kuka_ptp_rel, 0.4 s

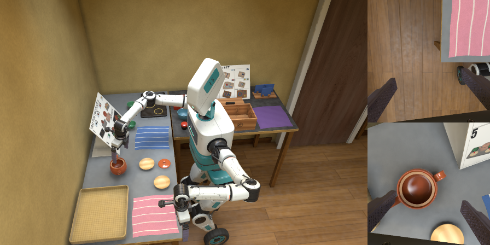R joints 99 15 -96 67 -90 89 88, 587 -108 940, 13 -10 -99, -60 -80 0, 128. L joints 16 107 -6 102 108 -96 10, 342 506 1022, 0 0 -100, 0 -100 0, 128. Torso joints 325. Base. Camera 502 1143 2227, -20 -73 -65, -97 25 0

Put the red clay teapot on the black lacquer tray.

R: PTP_REL {A1 -1.81, A2 -8.46, A3 -1.43, A4 -14.20, A5 -1.07, A6 0.94, A7 8.32}
L: PTP_REL {A1 0.04, A2 0.02, A3 0.00, A4 0.06, A5 0.01, A6 -0.01, A7 0.05}
